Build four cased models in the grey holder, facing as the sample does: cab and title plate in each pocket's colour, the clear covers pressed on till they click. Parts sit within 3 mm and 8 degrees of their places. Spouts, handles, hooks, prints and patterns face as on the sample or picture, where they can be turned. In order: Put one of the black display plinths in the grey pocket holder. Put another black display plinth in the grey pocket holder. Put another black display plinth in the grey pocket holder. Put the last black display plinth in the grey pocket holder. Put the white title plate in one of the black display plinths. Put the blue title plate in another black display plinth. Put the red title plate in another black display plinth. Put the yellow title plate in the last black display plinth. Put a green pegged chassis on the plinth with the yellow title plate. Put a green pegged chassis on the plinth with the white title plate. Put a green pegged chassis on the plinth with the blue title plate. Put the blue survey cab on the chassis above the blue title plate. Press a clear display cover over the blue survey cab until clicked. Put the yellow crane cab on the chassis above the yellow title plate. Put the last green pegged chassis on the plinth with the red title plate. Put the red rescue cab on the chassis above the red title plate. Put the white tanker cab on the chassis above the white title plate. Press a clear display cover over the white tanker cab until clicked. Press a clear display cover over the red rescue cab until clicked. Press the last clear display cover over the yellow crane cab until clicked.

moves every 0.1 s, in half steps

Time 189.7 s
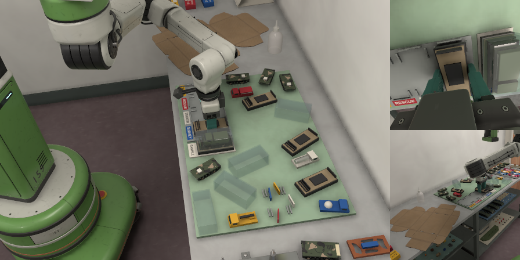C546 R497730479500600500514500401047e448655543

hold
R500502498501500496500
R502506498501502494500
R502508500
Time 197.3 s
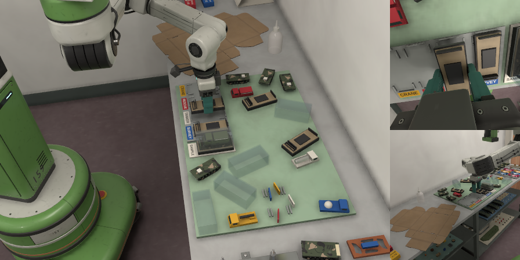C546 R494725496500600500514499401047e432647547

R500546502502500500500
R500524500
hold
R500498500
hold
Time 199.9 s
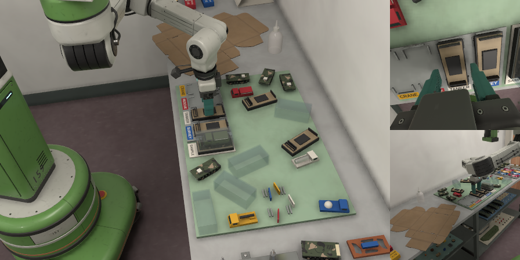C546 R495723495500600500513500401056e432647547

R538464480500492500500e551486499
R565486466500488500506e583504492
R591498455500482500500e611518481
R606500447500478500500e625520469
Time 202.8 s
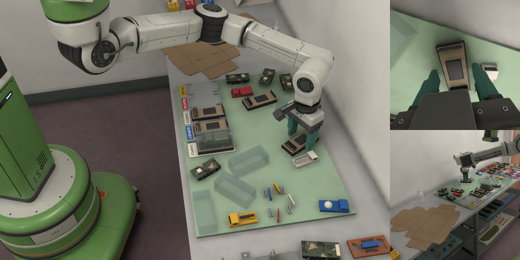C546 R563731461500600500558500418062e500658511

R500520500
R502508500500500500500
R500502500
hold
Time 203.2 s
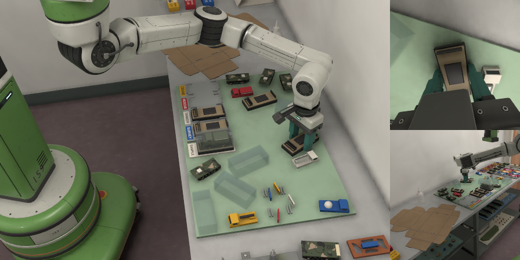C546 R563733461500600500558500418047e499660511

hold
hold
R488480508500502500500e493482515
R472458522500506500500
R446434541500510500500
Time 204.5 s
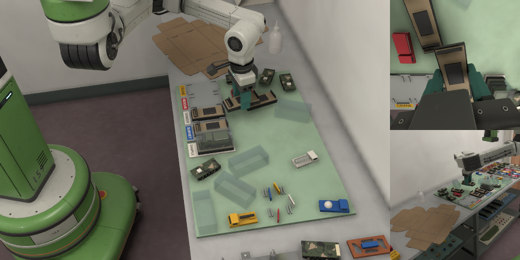C546 R519718494501600500531500405047e453648544

R393498577500520502500
R400500572500520500500
R412506564500518500500
R437528546502512502500
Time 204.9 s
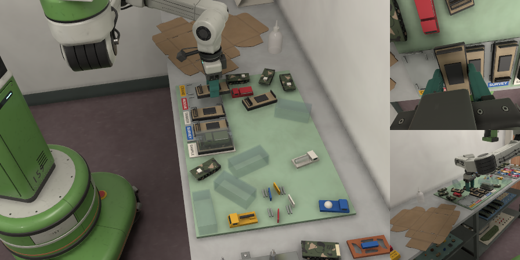C546 R498718509501600500517499401047e425644547

R461548528502506502500
R483554513500504500500e483522495
R495544503e496518497
R500526500
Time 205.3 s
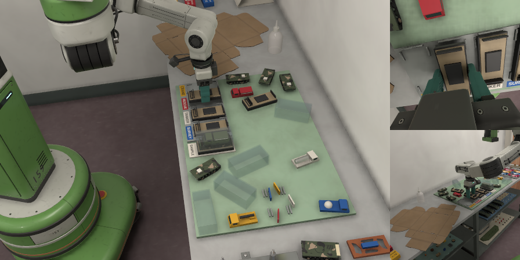C546 R492728513500600500513500401047e419648546

hold
hold
hold
R502502500500498500500
R502506498
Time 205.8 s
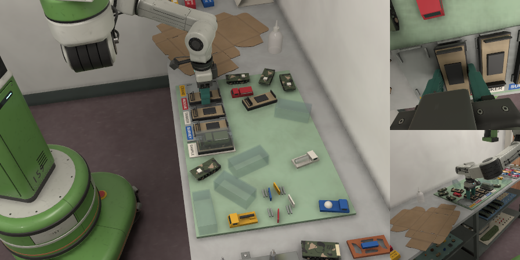C546 R492730513500600500514500401047e420649546

R502508498
R500506500
R500506500
R498508500
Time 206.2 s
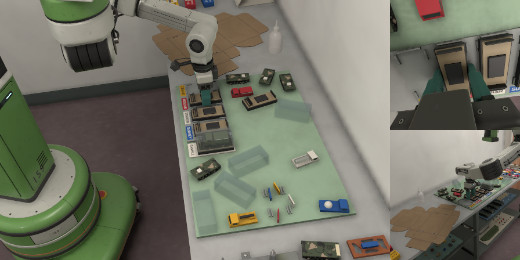C546 R493731513501600500514500401047e420650546

hold
hold
hold
R502500500502498500510
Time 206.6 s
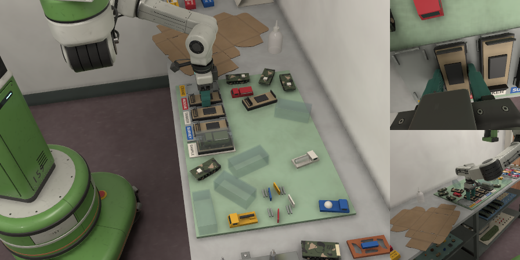C546 R492732513500600500514500401047e420650545

R502500500502498500508
R500502500500500500500
hold
R500500500
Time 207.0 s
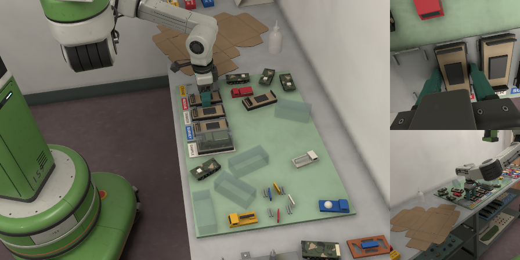C546 R493732513500600500514500401055e420651545

hold
R500496500
R500482500
R500462500
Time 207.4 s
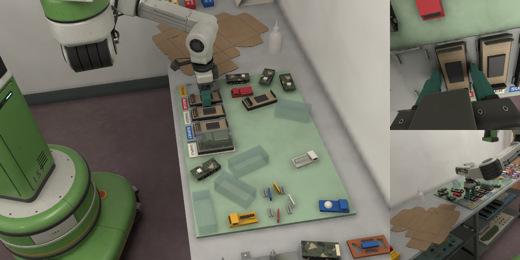C546 R493730513500600500514500401055e420650546

R500442500
R506434499
R527452497500496500500
R549474496500492500500
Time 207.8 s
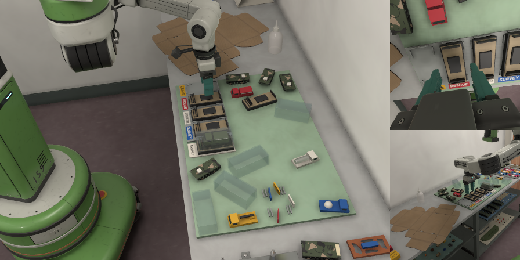C546 R497719513500600500516500401055e422644547

R578490493500488500500e581500504
R601498491500486500500e606504498
R615500489500484500500e617510490
R619502490500484500500e615512483
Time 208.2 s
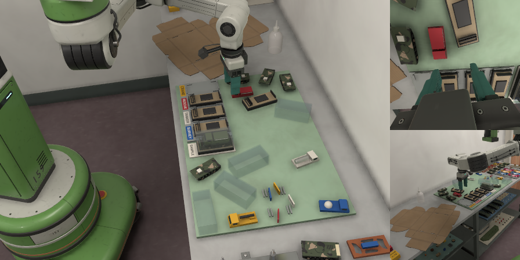C546 R519718511499600500527500404055e442645546

R611512491502486498500
R595522492502488498500
R566532495500490498500
R539536499500494498500
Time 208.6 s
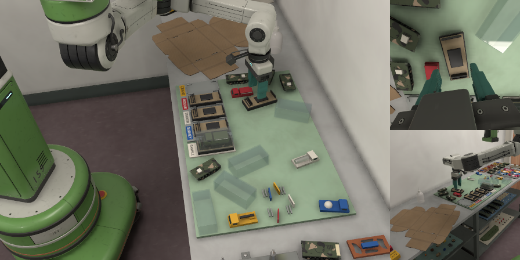C546 R536723509500600500535501406055e461649541

R516522501
R506508499
hold
R500500500500500500500
R498502500
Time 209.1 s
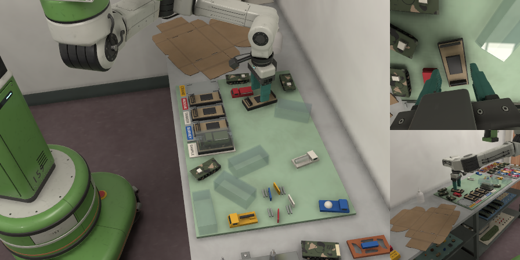C546 R538725509500600501535501406055e463651540

R498514500
R500528500
R500536500e501514496
R500532500498500500483
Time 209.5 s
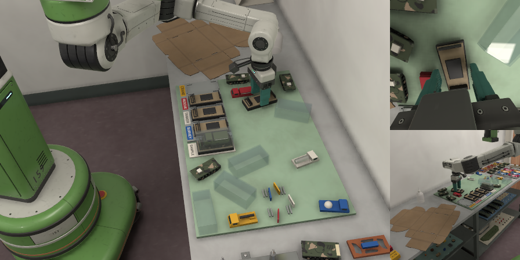C546 R538731509500600500535501406055e463654539

R500520500
R500510500
hold
hold
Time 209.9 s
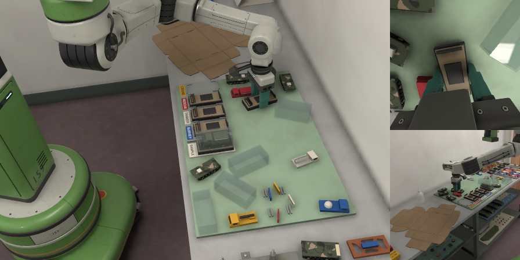C546 R538733509500600500535500406047e463655539

hold
R500482500
R500462500
R497448504
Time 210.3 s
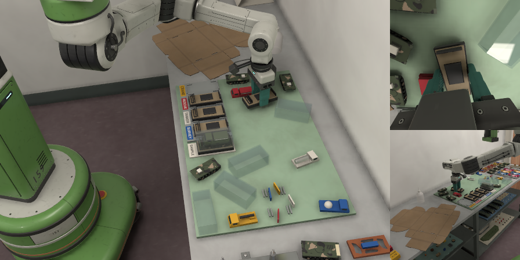C546 R538730509500600500535500406047e463653539

R492448509500502500500
R480466523500504500500e475474514
R463488540500506500500
R439498559500510500500
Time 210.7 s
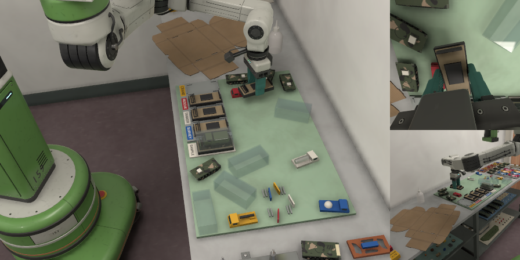C546 R534722514500600500533500405047e457649542

R417500569500512500500
R399498566500514500500e391488520
R387498554500514502500e384480515
R382500537500514502500e383480506
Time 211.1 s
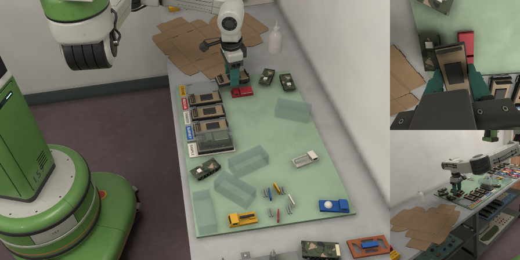C546 R513722528500600500523500403047e434646547

R385502521500514500500
R403510508502512500500
R429520500500508502500
R460532497500504502500
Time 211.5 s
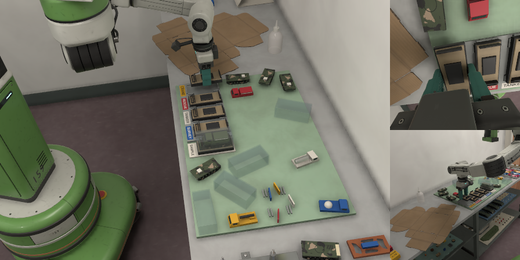C546 R492725530500600500514500401047e413646545

R482534499500502500500
R496522499
R500506500
R500500500
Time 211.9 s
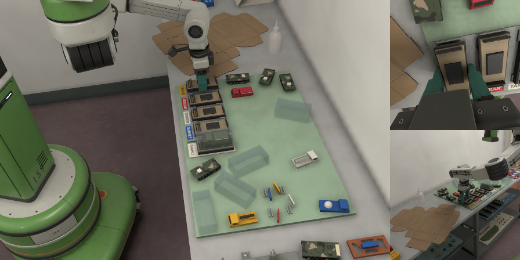C546 R490730530500600500513500401047e412648545

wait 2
R502502500
R502506500
R500508498
R500508500
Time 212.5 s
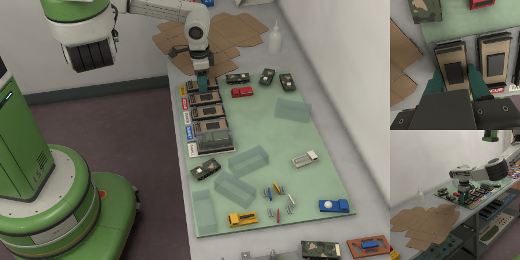C546 R490731530500600500514500401047e412649544

R500508500
R500506500
hold
hold
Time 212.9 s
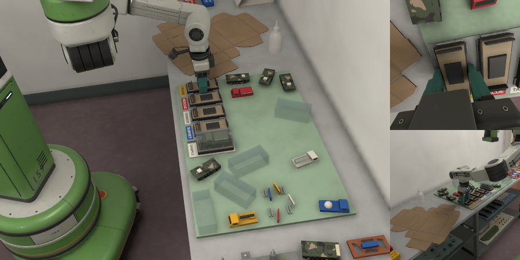C546 R490732530500600500514500401047e412650544

R500502500500500500510
R500502500500500500509
hold
hold
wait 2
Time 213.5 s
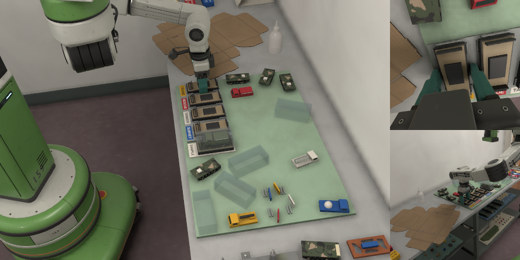C546 R490732530500600500514500401056e412650544

R500488500
R500468500e499476504
R500448498e497464506
R501430494500498500500e495456505
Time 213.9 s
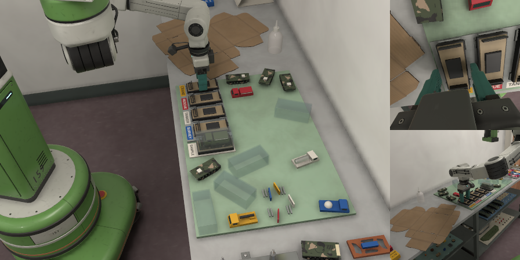C546 R490726530500600500514500401056e412646545

R507436481500492500500
R519462459500482500500
R534486431500472500461
R547496407500462500500
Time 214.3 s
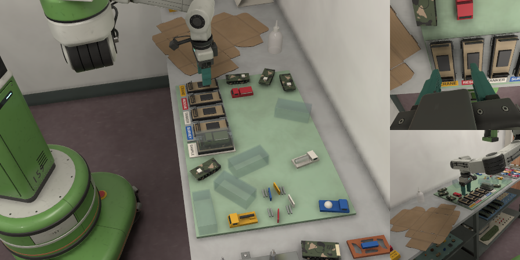C546 R494717521500600500526500403056e417642546

R553500391500456500500
R557500384500452500500e612528499
R557500382498450500500e619528490
R557500384498450500500
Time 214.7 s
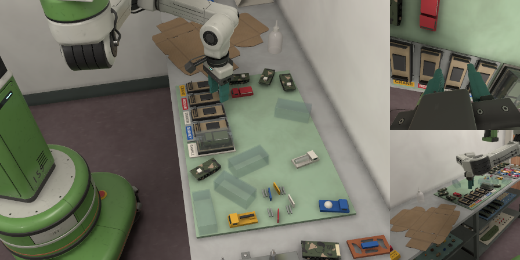C546 R506717497500600500557500418041e440648546

R557500384500452500500
R557500382500452500500
R557500384500450500500
R557498384500450500500e618530437
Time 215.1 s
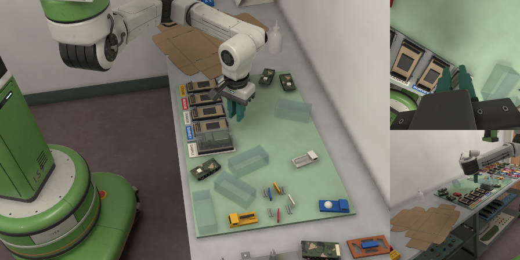C546 R518717472499600500583501444017e468657536

R557500384500452498500e614522428
R557500384498452498500e605520421
R557500384498452498500e598520411
R557498384500452500500e592518404
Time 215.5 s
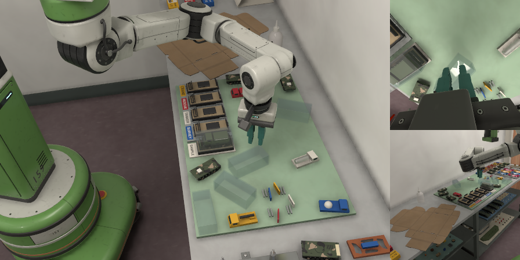C546 R530717446500600500597500477017e491661519

R557498384500452500500e584512399
R557500384500450498500e575510395
R556512388498452498500e560512397
R550530399498458498500e545518402
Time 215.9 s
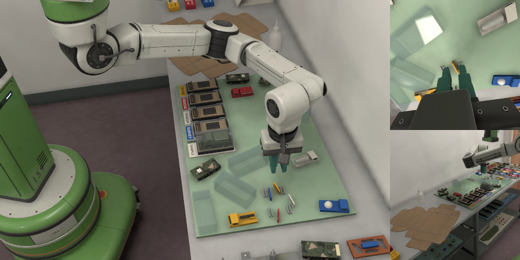C546 R542718421499600500599501512017e508664496

R540544422500468498500e528522420
R527548448500478498500e513522445
R517534474498488498500e505514472
R508516491
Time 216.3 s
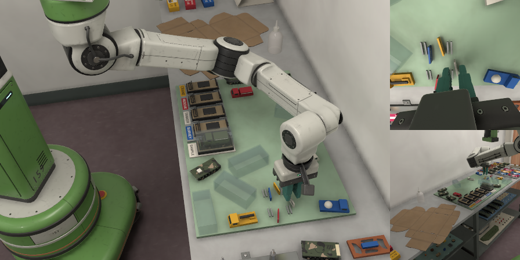C546 R548727409500600500595500530017e512668482

hold
R500500502500500500500
hold
hold
R500506500
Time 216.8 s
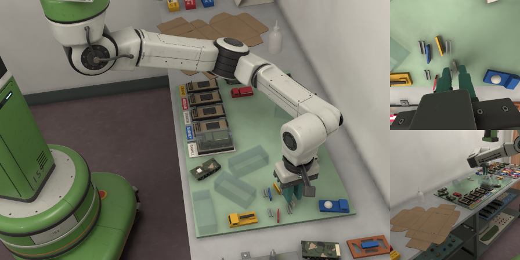C546 R549728408500600500595500530017e512668482

R500512500
R498514500
R500512500500500500483
R500510502
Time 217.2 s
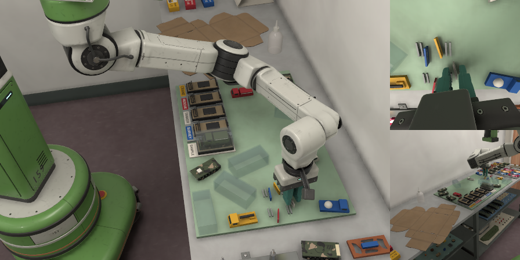C546 R549731408500600500595500530017e511670482

hold
R500502500
hold
hold
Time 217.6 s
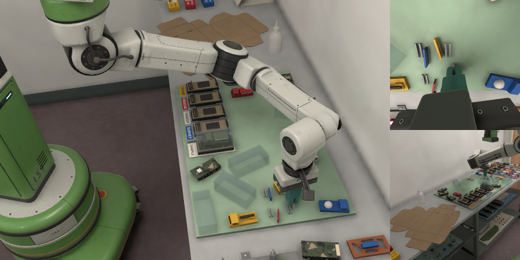C546 R549731408500600500595500530002e511670482

hold
hold
hold
R500480502
R497458506
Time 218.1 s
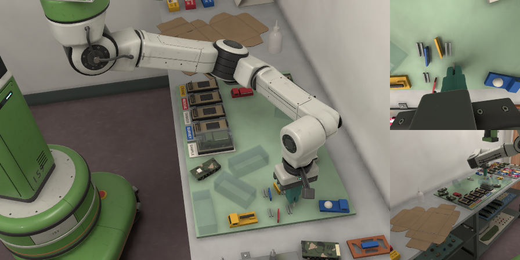C546 R549728409500600500595500530002e511670482

R487432518e503468527
R472416536500502500500e496464546
R453418563500504500500e480470572
R435436582500504500500e462482589
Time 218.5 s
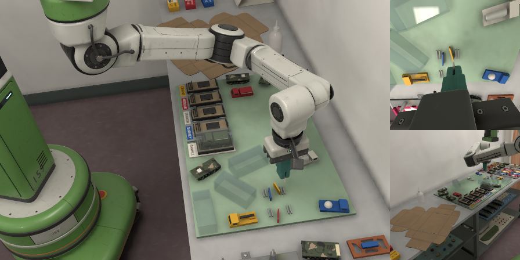C546 R541712419501600500596499528002e510663492

R425464597500506500500e445496598
R422488602502506502500e430506600
R419500606502506502500e418508598
R419500606502506502500e406508596
